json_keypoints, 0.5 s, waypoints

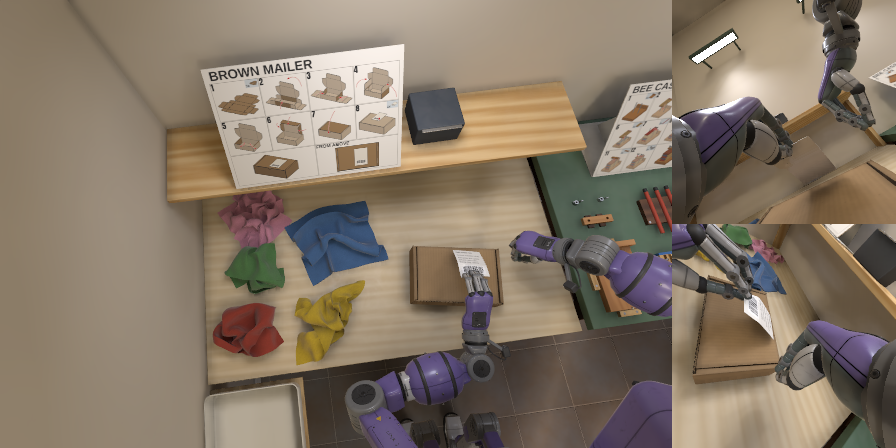R 574 -159 143, -4 -4 -100, 70 71 -6, 0, tips 15 41 123, 21 51 125, 4 49 125, -13 51 122. L 535 -21 166, 89 -13 -44, -43 5 -90, 0, tips 15 -42 124, 22 -52 125, 4 -53 125, -12 -48 120. Base. Camera 375 358 1216, 32 -3 -95, -13 -99 -1
{"right": {"points": [579.3, -153.7, 262.6, 567.4, -165.8, 143.4, 581.5, -151.7, 142.2], "thumb": [14.6, 41.0, 123.5], "index": [21.0, 51.1, 125.5], "middle": [4.3, 49.1, 124.8], "ring": [-12.5, 51.1, 121.9]}, "left": {"points": [428.1, -5.3, 218.6, 530.7, -20.5, 157.3, 539.3, -21.5, 175.3], "thumb": [15.4, -42.1, 123.6], "index": [21.9, -51.6, 125.1], "middle": [4.1, -53.2, 124.9], "ring": [-11.6, -48.4, 120.0]}, "base": [0.0, 0.0, 0.000]}

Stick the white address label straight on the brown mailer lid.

{"right": {"points": [589.3, -98.6, 240.7, 574.6, -110.1, 121.8, 590.4, -97.9, 120.3], "thumb": [14.8, 43.9, 122.5], "index": [21.0, 48.3, 124.6], "middle": [4.4, 48.8, 124.2], "ring": [-12.5, 51.7, 121.6]}, "left": {"points": [416.4, -5.1, 191.4, 519.3, -18.1, 130.2, 528.0, -18.5, 148.2], "thumb": [16.9, -59.4, 116.5], "index": [20.0, -39.5, 120.2], "middle": [4.0, -47.8, 122.5], "ring": [-11.6, -48.0, 119.9]}, "base": [-0.1, -0.1, 0.000]}
